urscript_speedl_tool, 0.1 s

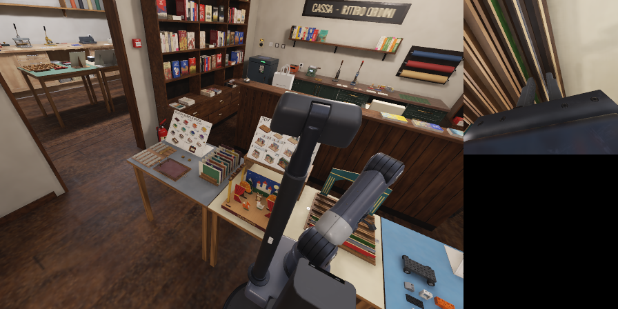R 703 917 623, 0 100 0, -52 0 -85, 24. Base. Camera 972, 5 58 81, 100 -9 0

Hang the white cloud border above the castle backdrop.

speedl(in_tool([0.009, -0.003, 0.084, 0.00, 0.00, 0.00]), a=5)
rq_move(199)
set_base([0.000, 0.000, 0.00])
